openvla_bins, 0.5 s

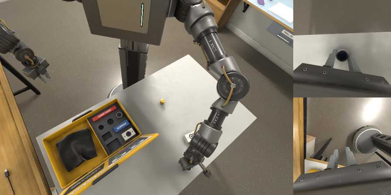R -567 -105 827, -8 47 88, 40 -79 46, 24. L 218 371 778, 2 69 72, -93 27 -24, 35. Camera 875, 9 -47 -88

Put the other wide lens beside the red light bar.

128 128 128 128 128 128 55 124 102 98 128 129 131 0
